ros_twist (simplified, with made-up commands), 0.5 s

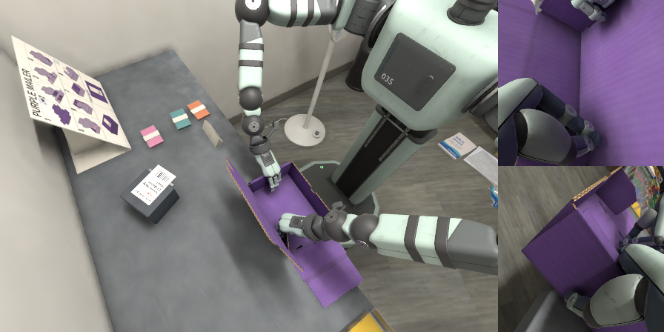R 430 -79 802, 1 3 -100, 4 100 3, 4, tips 14 41 101, 18 57 104, 4 58 103, -10 81 104. L 487 93 799, 9 5 -100, -54 84 -1, 0, tips 8 -35 103, 16 -31 101, 1 -43 107, -10 -39 101. Base. Camera 689 197 1510, -27 -43 -86, -85 53 0

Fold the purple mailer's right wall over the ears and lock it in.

right_twist: {linear: {x: 0.019, y: 0.000, z: 0.009}, angular: {x: 0.00, y: -0.20, z: -0.02}}
right_gripper: {position: 0.000}
right_thumb: {thumb_x: 0.000, thumb_y: 0.000, thumb_z: 0.000}
right_index: {index_x: -0.001, index_y: -0.002, index_z: -0.001}
right_middle: {middle_x: 0.000, middle_y: -0.003, middle_z: -0.002}
right_ring: {ring_x: 0.000, ring_y: -0.010, ring_z: -0.002}
left_twist: {linear: {x: 0.000, y: 0.000, z: 0.000}, angular: {x: 0.00, y: 0.00, z: 0.00}}
left_gripper: {position: 0.000}
left_thumb: {thumb_x: 0.000, thumb_y: 0.000, thumb_z: 0.000}
left_index: {index_x: 0.000, index_y: 0.000, index_z: 0.000}
left_middle: {middle_x: 0.000, middle_y: 0.003, middle_z: -0.002}
left_ring: {ring_x: 0.000, ring_y: 0.000, ring_z: 0.000}
cmd_vel: {linear: {x: 0.000, y: 0.000}, angular: {z: 0.000}}
